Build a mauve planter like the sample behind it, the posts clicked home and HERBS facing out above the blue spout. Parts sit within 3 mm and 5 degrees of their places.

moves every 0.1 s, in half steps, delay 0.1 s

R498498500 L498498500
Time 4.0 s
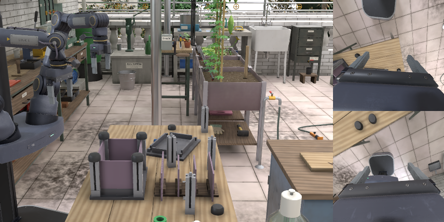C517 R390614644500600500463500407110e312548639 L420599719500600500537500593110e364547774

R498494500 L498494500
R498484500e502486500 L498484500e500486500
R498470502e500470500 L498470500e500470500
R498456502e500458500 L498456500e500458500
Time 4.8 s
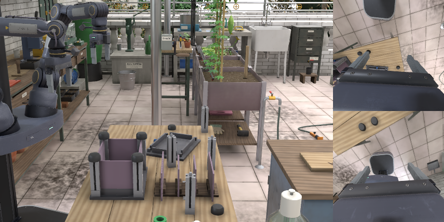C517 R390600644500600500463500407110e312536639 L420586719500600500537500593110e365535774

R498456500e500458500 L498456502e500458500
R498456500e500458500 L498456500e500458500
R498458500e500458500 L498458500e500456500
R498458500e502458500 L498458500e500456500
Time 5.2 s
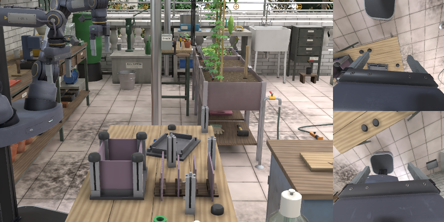C517 R390591644500600500463500407110e312527639 L420577719500600500537500593110e364526774

R498458502e502456500 L498458500e500456500
R498454502e500456500 L498454500e500456500
R496462501e500458500 L498462502e500458500
R498472500e502460500 L498472502e500460502
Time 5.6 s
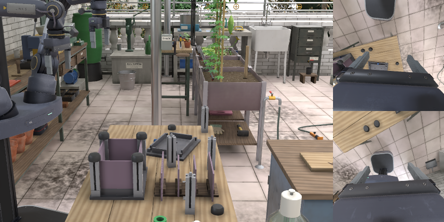C517 R390582644500600500463500407110e312518639 L420568719500600500537500593110e364517774

R498488500 L496488501
hold
hold
hold
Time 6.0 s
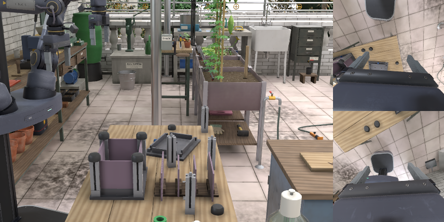C517 R390581644500600500463500407110e312516639 L420567719500600500537500593110e364514774

hold
hold
B504497503
B512492508
B521485514
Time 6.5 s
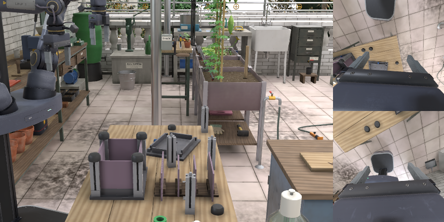C517 R391581643500600500464500407110e314516637 L421567719500600500536500593110e365514773

B529480519
B537474524
B543470528
B549467532
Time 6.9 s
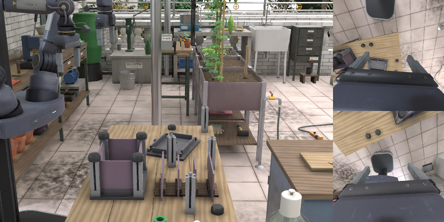C517 R407581634500600500470500405110e329516623 L431567712500600500530500595110e371514762

B554464536
B558461539
B559461539
B560460539
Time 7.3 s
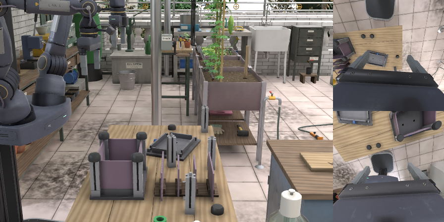C517 R432581622500600500480500402110e356516603 L447567702500600500520500598110e383514746

B558461538
B557461538
B552465535
B549467532
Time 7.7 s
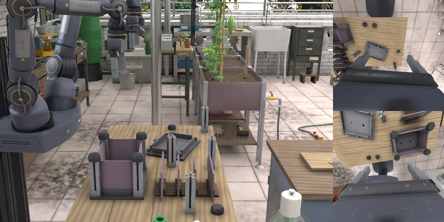C517 R458581613500600500491500400110e385516586 L465567694500600500509500600110e396514730

B541472527
B535476523
B527482518
B518487512
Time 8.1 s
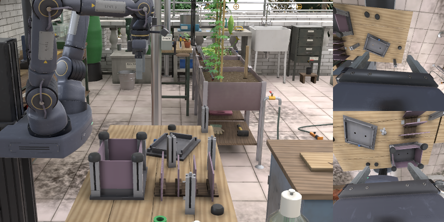C517 R475581608500600500498500400110e404516576 L477567689500600500502500600110e405514722

B510493507
hold
hold
hold
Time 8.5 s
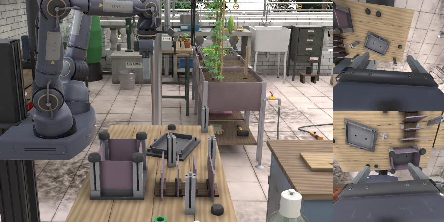C517 R478581608500600500499500400110e407515575 L478567689500600500501500600110e407514720

hold
hold
hold
hold
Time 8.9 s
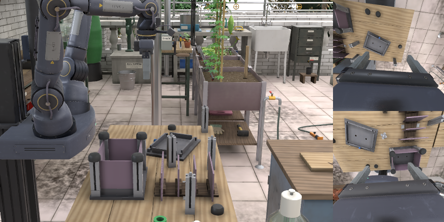C517 R478581608500600500499500400110e407516575 L479567689500600500501500600110e407514720

L500500502500500500492
L515512505
L533526512500500500478
L555544520500498500500
L570554526500498500468
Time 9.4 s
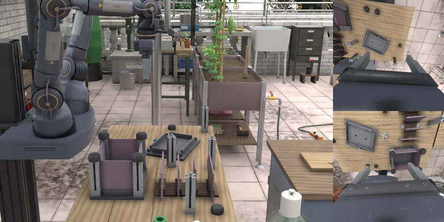C517 R478581608500600500499500400110e407516575 L485572691500600500500500600092e412515719

L581562530
L581562530500498498483
L581562532
L583564531500498498495
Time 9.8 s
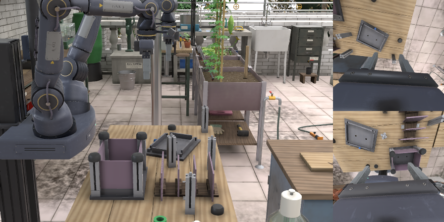C517 R478581608500600500499500400110e407516575 L503585697500600500499500600060e427520715

L581564532
L581566530
L579566528502498498500
L579570528
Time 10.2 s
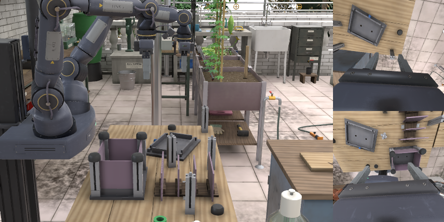C517 R478581608500600500499500400110e407516575 L520599704500600500498500600055e443530713

L572572527
L570578526500498500500
L563584523
L557588520
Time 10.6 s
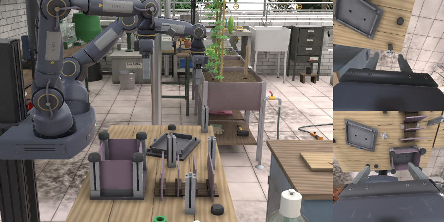C517 R478581608500600500499500400110e407516575 L535615709499600500497500600055e458545712

L544590516500498498500
L531586513
L516568507
L506548501
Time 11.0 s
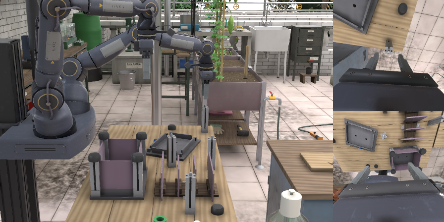C517 R478581608500600500499500400110e407516575 L542633711499600500496500600055e466558712

L500522500
hold
hold
L498498498
hold
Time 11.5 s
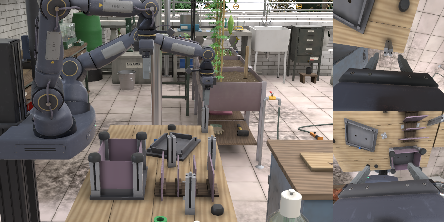C517 R478581608500600500499500400110e407516575 L543636711500600500496500600055e466560712

hold
L496496499
hold
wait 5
L496518499500500500497
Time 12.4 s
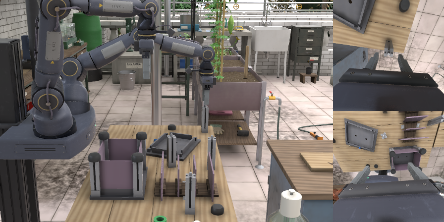C517 R478581608500600500499500400110e407516575 L543636711500600500496500600055e466559712

L496542499500498500491
L498564500
L498572502500498500488
L498564502
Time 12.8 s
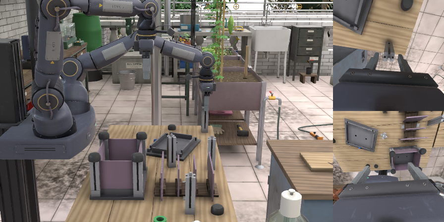C517 R478581608500600500499500400110e407516575 L543647711500600500495500600043e468564712

L498548500
L498524498
hold
hold
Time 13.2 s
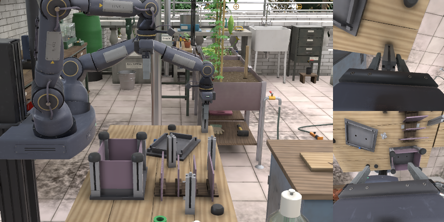C517 R478581608500600500499500400110e407516575 L542654711500600500495500600043e469567712

L498498500500500498460
L498498500500500498460
L498498500500500500460
hold
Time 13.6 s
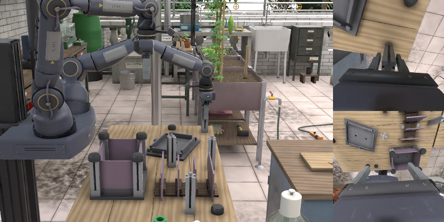C517 R478581608500600500499500400110e407516575 L543654711500600500495500600041e469567713

L498498500500500500460
hold
hold
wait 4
L497474494500508500500
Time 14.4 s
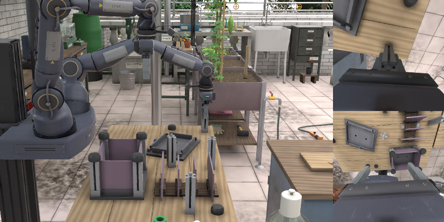C517 R478581608500600500499500400110e407516575 L543654712500600500495500600029e469567713

L493452487500516500500
L482442457500526500500
L468452427500530500500
L462464405502532500500
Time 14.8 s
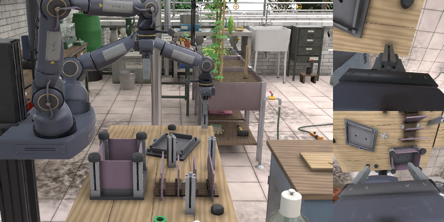C517 R478581608500600500499500400110e407516575 L540646706500600500508500600029e466558710

L458480398500532500500
L458494398500532500500
L463500409500528500500
L471506430500520500500
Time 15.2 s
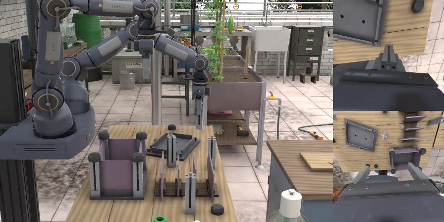C517 R478581608500600500499500400110e407516575 L532642685500600500530500595029e462551702

L481510455500512500500
L490508478
hold
L496498501498500500500
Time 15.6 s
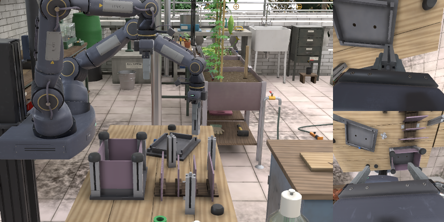C517 R478581608500600500499500400110e407516575 L529644677500600500538499593029e462550700

hold
L498498502
hold
hold
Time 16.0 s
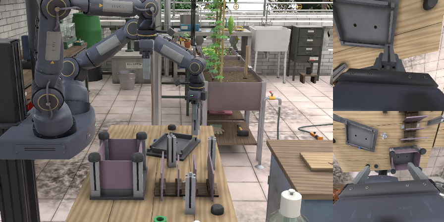C517 R478581608500600500499500400110e407516575 L529644677500600500538500593029e462550700

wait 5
L498498502
hold
hold
hold
L498504500
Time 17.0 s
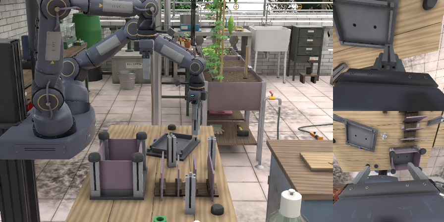C517 R478581608500600500499500400110e407516575 L529644677500600500538500593029e462550700

L498512502
L498522502
L496526501
L496526499
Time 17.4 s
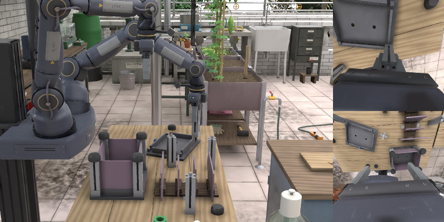C517 R478581608500600500499500400110e407516575 L529648677500600500538500593030e463552700

L498526500
L498530500
L498528500
L498536502
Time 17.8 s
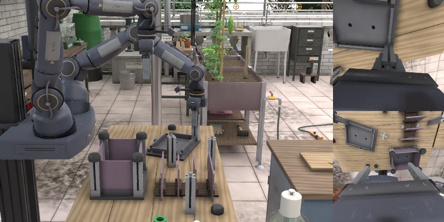C517 R478581608500600500499500400110e407515575 L529652677500600500538500593029e465554700

L498544502
L498546502
L496544503
L496526503
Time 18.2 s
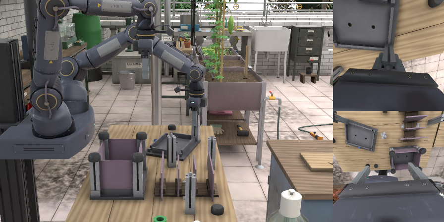C517 R477581608500600500499500400110e408515575 L529652677501600500538500593030e465555700

L496506503
L496496503
L496488501
L496486501
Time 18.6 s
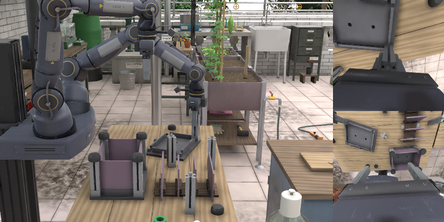C517 R479581608500600500499500400110e408516575 L529652677501600500538500593029e464554700

hold
hold
hold
hold
hold
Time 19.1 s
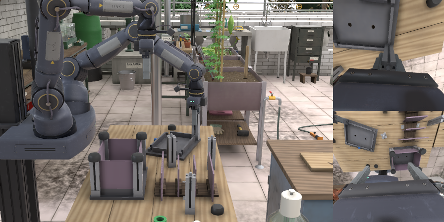C517 R478581608500600500499500400110e407516575 L529650677502600501538499593029e464553699

hold
L496500499
L496506499498500502514
L496506501
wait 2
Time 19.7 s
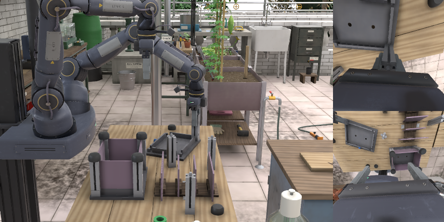C517 R478581608500600500499500400110e407515575 L529652677501600500538500593029e464553700

hold
hold
hold
hold
R507512482500500500492 L498476500
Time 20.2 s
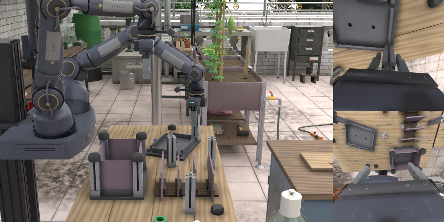C517 R478581608500600500499500400110e407516575 L529652677500600500538500593043e464554700

R515526461500502500478 L498450500
R525540436 L498426498
R532548423500502500464 L492420501500502502503
R537556414 L473428509500510502500
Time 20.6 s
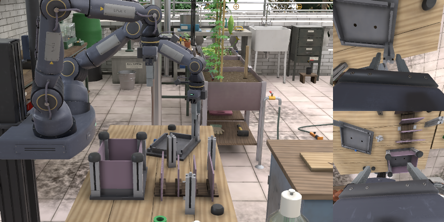C517 R483588597499600500498500400092e409516574 L528639677500600500538500592043e460548700

R540560409500502498469 L454440517500518500505
R537556414500502498500 L437460522500528500500
R535556414500502498493 L431470523500534500508
R538558411 L426480526500538500500
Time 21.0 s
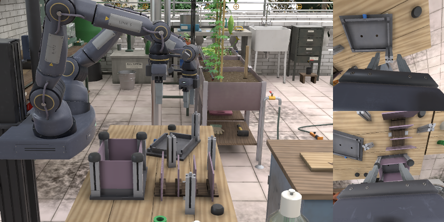C517 R491601578500600501497501400056e416519571 L517629681500600500554500584051e451536707

R540558411498502500500 L426484528500538500503
R538558411 L426486526500538502500
R539558413500502498500 L426488526500538502500
R538558411500504498500 L424492527500538500500
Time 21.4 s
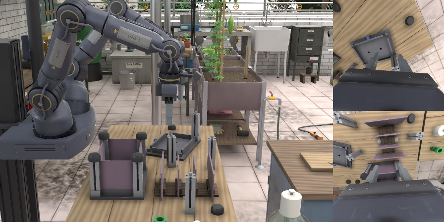C517 R500613559499600500496500400056e427526567 L503627687500600500575500566054e440528715

R537558414 L424494529500538500505
R537558416 L426494526500536502500
R539560413500502498500 L424494527500538502503
R535556418 L426496526500538500500
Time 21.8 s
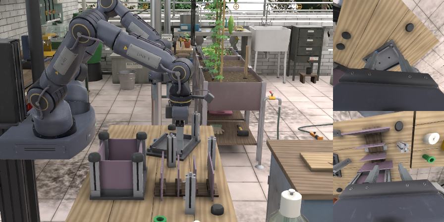C517 R508626541500600500494500400056e438537560 L487626692500600500590500543062e429523721

R531554425 L424496529500538500503
R522544445 L424496529500536500500
R516532464498502500500 L422496529500538502500
R508516486 L422496527500538502500
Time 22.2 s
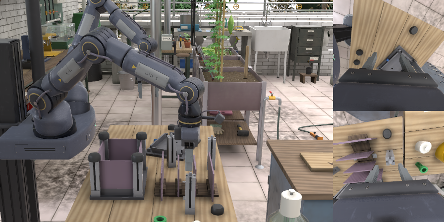C517 R513635529500600500493500400056e445548555 L472625698501600500598499518065e416519726

R502504498 L424496527500538502500
R498496502500500498500 L426496528500536500500
L426496528500536500500
L424496527500534500500
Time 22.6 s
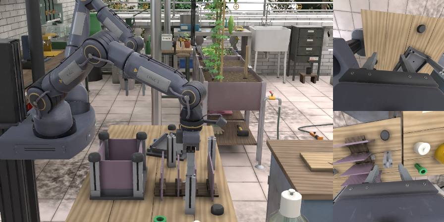C517 R513636528500600500493500400056e445549555 L457624704501600500600499491065e401516729

L426496526500532502500
L439498522500524502500
L454498517500514500500
L473498509500506500500
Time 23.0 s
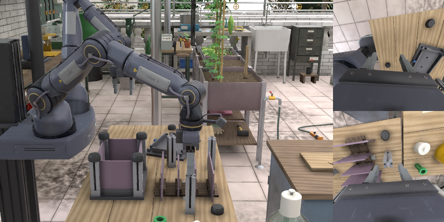C517 R513636528500600500493500400056e445549555 L444624708500600500596500474065e387515728

hold
hold
hold
hold
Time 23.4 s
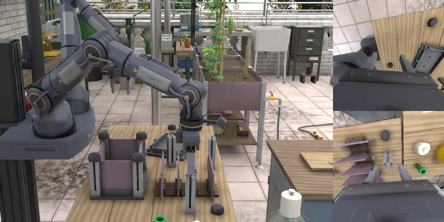C517 R513636528500600500493500400056e445549555 L443624708500600500596500473065e386515728

hold
R496496501
hold
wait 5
R498518502500500500496
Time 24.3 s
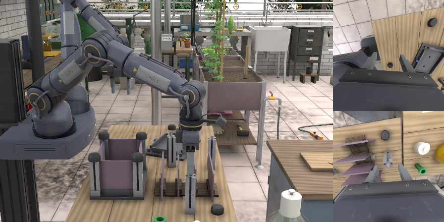C517 R513636528500600500493500400056e445548555 L443624708500600500596500473065e386515728

R498540502500498500491
R498562502
R500570500500498500493
R498564500
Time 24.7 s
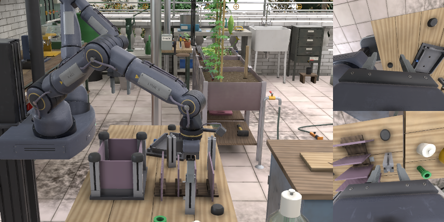C517 R513647529500600500494500400044e448554554 L443624709500600500596500473065e386515728

R498546500
R498524502
L496500503
hold
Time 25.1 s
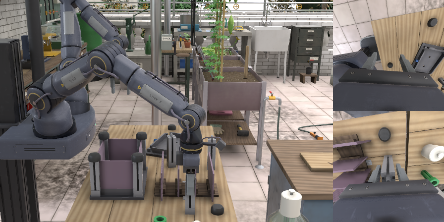C517 R513654528500600500494500400044e450557553 L443624709500600500596500473065e386515728

R498498502500500498460
R498498502500500498460
R498498500500500500460
hold
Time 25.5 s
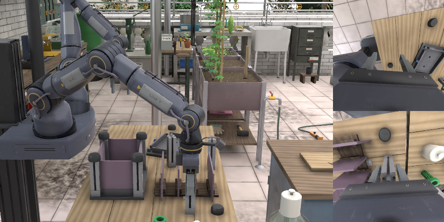C517 R513654529500600500494500400044e450557553 L443624709500600500596500473065e386515728

hold
R498498502500500500467
hold
hold
hold
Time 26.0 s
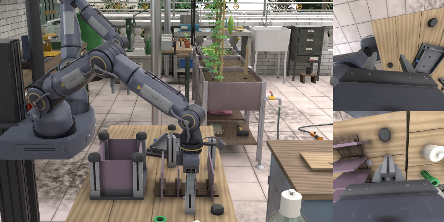C517 R514654529500600500494500400030e450557553 L443624709500600500596500473065e386515728

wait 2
R498474500
R496448503500502500500
R496416509500506500500
R493402518500506500500
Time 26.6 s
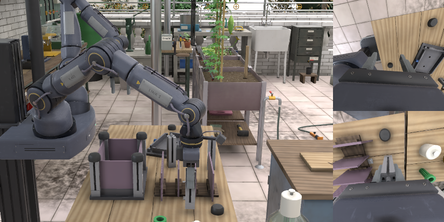C517 R513645529500600500492500400030e447552555 L443624709500600500596500473065e386515728

R489394530500506500500
R483398548500506500500
R476414566500508500500
R473426582500508500500
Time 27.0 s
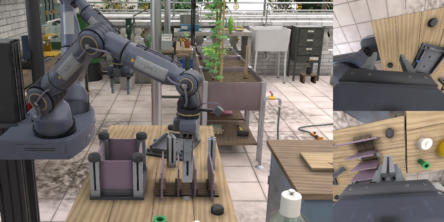C517 R510625538500600500488500401030e440539560 L443624709500600500596500473065e386515728

R469448595500506500500
R466466600500506500500
R465478606500506500500
R463486609500508502500
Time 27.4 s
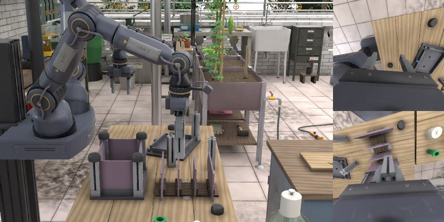C517 R504617559501600499483500401030e432528568 L443624709500600500596500473065e386515728

R463490609502508502500
R463492609502506500500
R465492606500506500500
R463492607500506500500
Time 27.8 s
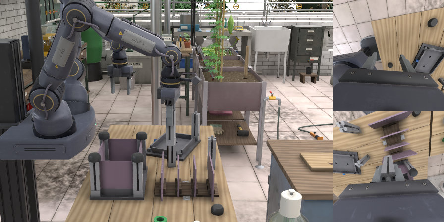C517 R497616581500600500478500402030e427523574 L443624709500600500596500473065e386515728

R463492609500506500500e488486521
R463496609502506500500
R465500606502508500500
R465504606500508500500
